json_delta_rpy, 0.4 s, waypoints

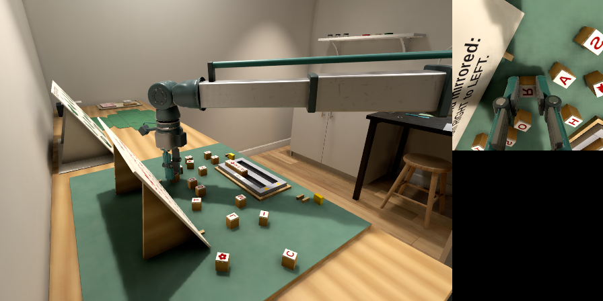R 684 -662 42, 1 0 -100, -83 -55 -1, 21. Base. Camera 899 -44 370, -51 -77 -38, -83 55 -1

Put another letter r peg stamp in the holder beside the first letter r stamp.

{"arm": {"position": {"x": -27.6, "y": 21.8, "z": 41.2}, "rotation": {"roll": -0.2, "pitch": 0.1, "yaw": 22.6}, "grip": 0.13}, "base": {"forward": 0.0, "left": -0.2, "turn_left": 0.0}}
